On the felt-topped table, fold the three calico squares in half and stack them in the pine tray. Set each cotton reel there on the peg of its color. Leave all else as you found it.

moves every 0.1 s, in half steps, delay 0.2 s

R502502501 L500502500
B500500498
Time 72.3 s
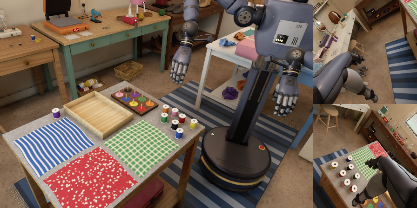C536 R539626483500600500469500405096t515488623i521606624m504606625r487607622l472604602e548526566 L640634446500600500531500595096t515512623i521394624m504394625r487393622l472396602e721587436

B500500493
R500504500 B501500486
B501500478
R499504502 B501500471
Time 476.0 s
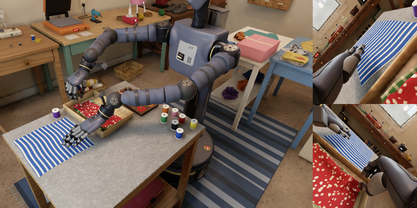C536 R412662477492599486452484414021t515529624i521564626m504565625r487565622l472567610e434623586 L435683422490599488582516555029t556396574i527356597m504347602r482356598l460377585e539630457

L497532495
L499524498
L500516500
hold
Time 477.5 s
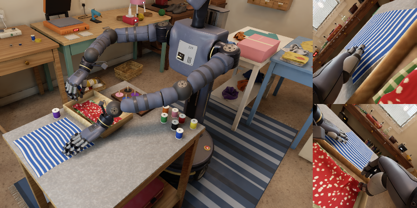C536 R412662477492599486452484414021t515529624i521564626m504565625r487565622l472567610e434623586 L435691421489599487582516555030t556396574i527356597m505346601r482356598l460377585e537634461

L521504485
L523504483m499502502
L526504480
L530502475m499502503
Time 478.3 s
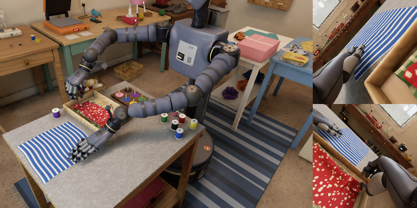C536 R412662477492599486452484414021t515529624i521564626m504565625r487565622l472567610e434623586 L445691413489599487582516555030t556396574i527356597m505346601r482356598l460377585e548634451

L535504472m499503502
L536504473
L536502475m498503503
L534502474e530488479
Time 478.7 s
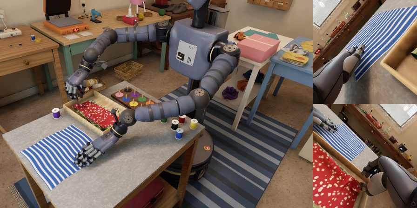C536 R412662478492599486452484414021t515529624i521564626m504565625r487565622l472567610e434623586 L452691407489599487582517555030t556396574i527356597m505346601r482356598l460377585e555634445

L534504474e528486481
L535504472
L536504473
L536504475
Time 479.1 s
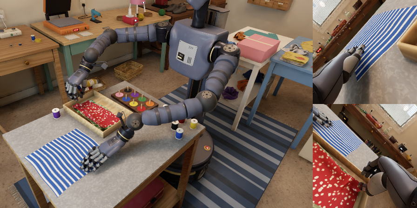C536 R412662478492599486452484414021t515529624i521564626m504565625r487565622l472567610e434623586 L460691402489599487582517554030t556396574i527356597m504347602r482356598l460377585e562633441

L534502474
L534502474
L535504472m499502503
L535504472
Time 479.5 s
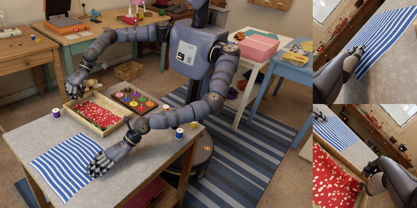C536 R412662477492599486452484414021t515529624i521564626m504565625r487565622l472567610e434623586 L467691396489599487582517554030t556396574i527356597m504347602r482356598l460377585e568633438

L536504475
L536504475
L534504474
L534504474
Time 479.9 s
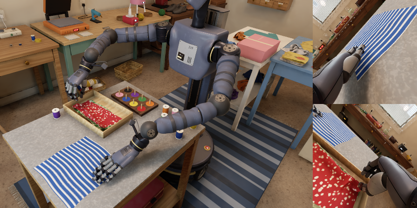C536 R412662477492599486452484414021t515529624i521564626m504565625r487565622l472567610e434623586 L475691390489599487582516555030t556396574i527356597m504346602r482356598l460377585e574633436

L533502476
L532502475
L527504478e517486492
L524504480
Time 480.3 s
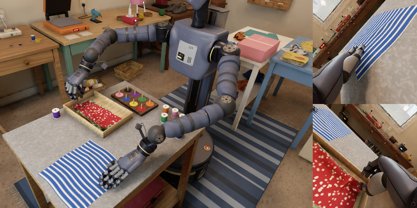C536 R412662477492599486452484414021t515529624i521564626m504565625r487565622l472567610e434623586 L482691385489599487582516555030t556396574i527356597m504346602r482356598l460377585e580633435

L521502483m499503503
L518504486
L516504488
L513504491
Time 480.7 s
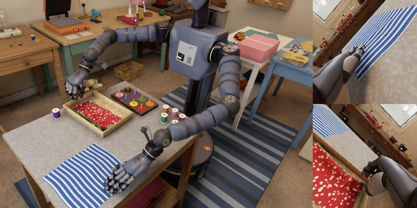C536 R412662477492599486452484414021t515529624i521564626m504565625r487565622l472567610e434623586 L487691381489599487582517554030t556396574i527356597m504347602r482356598l460377585e583632434

L510504492
Lm499502502
hold
hold
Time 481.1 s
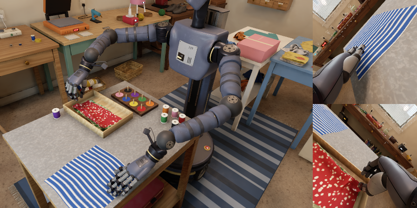C536 R412662477492599486452484414021t515529624i521564626m504565625r487565622l472567610e434623586 L490691379489599487582517554029t556396574i527356597m505347602r482356598l460377585e585632433

R504502493t500492500i500508500m500508500r500508500l500508500 L500502500
R510500486t500484500i500517500m500516500r501511500l500513500 L500498500m498502502
R515498477502500501500t500477500i500523500m500521500r500518500l500520500 L501494498
R517498474504500499500t500475500i500524500m500524500r500522500l500520497 L500490500m499501501
